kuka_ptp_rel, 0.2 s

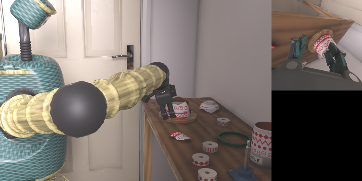R joints 121 55 73 127 106 44 -106, 622 -49 78, 27 62 -74, -4 77 64, 69. Torso joints 378. Camera 457 -1227 459, 3 97 -25, 100 -3 0

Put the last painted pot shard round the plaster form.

PTP_REL {A1 -2.17, A2 2.09, A3 0.92, A4 -4.46, A5 13.55, A6 4.55, A7 0.86}
GRIP(71.8)
